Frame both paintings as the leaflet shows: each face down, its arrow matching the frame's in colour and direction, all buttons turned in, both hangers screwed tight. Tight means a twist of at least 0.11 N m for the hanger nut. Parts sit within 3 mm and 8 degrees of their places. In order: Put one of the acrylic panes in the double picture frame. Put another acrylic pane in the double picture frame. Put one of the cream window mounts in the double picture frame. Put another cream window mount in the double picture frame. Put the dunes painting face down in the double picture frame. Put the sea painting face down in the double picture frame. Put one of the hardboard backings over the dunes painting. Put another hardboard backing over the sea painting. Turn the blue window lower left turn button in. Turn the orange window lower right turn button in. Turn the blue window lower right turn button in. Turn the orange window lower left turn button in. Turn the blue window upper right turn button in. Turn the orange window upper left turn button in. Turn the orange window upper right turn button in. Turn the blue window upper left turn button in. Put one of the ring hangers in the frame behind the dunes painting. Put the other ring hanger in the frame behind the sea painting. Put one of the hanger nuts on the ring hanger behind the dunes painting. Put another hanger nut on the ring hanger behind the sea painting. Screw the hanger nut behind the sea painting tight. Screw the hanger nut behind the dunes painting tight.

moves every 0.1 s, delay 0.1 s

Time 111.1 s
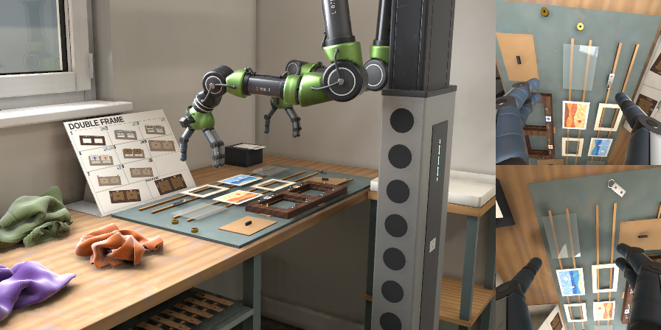C512 R534586801500600500581500442111t500435645i512564647m488564647e609529729 L470586672500600500419500559112t500565645i512436647m488436647e565527631

R501497500 L501497500
R501492499e500493500 L501492499e500493500
R502488498e500488500 L502488498e500488500
R501489498e500488500 L501489498e500488500
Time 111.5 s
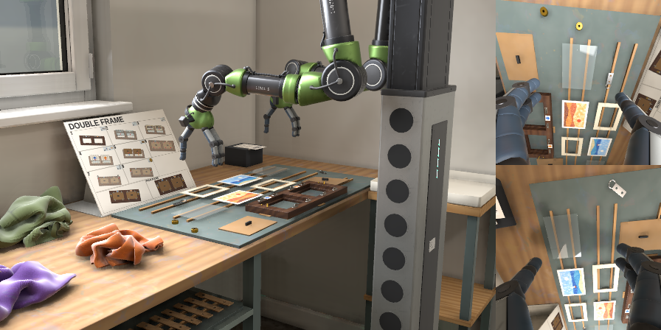C512 R534585802500600500581500442111t500435645i512564647m488564647e609529730 L469585673500600500419500559112t500565645i512436647m488436647e564527631

R501494499 L501494499
hold
hold
hold
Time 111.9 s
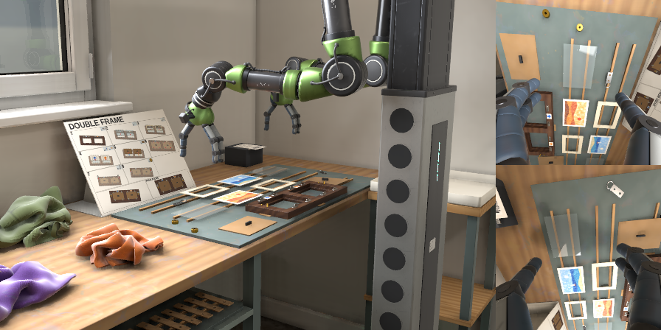C512 R534583802500600500581500442111t500435645i512564647m488564647e609526730 L469583672500600500419500559112t500565645i512436647m488436647e564524631

hold
hold
R501500499 L501500499500501500500
R499505500 L501501499500505500500
